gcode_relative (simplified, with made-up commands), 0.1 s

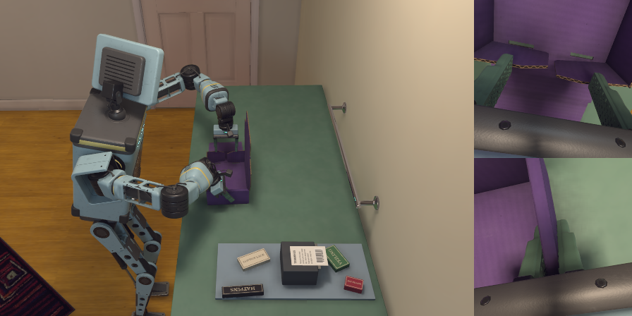R 501 -125 38, 55 1 -83, 6 -100 3, 11. L 474 148 92, -1 -8 -100, -100 -3 1, 84. Base. Camera 544 -1541 1435, -1 77 -64, 100 0 -1

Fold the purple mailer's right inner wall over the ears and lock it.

T1 G91 G1 X0.0 Y-0.2 Z-3.8 A0.0 B-0.2 C-0.1 S9.0
T2 G91 G1 X-0.5 Y9.0 Z1.8 A-0.1 B0.3 C3.8 S79.4
